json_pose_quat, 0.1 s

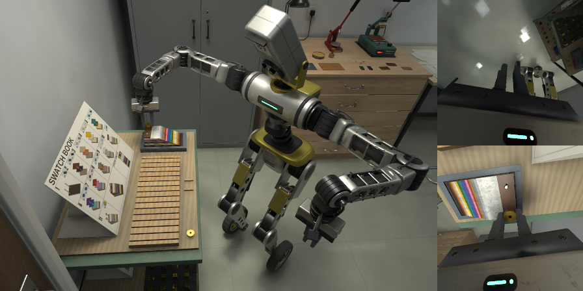R 386 -429 106, 0 0 -100, 83 -56 0, 25. L 419 400 178, 0 0 -100, 1 -100 0, 14. Base. Camera 958 520 915, -56 -51 -65, -70 71 5
{"right": {"position": [0.386, -0.429, 0.106], "rotation": [0.002, -0.883, -0.469, -0.002], "gripper": 0.025}, "left": {"position": [0.419, 0.400, 0.178], "rotation": [0.000, 1.000, 0.003, -0.001], "gripper": 0.014}, "base": [0.000, 0.000, 0.000]}

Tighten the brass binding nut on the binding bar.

{"right": {"rotation": [0.002, -0.929, -0.370, -0.002], "gripper": 0.015}, "left": {"position": [0.419, 0.400, 0.179]}}
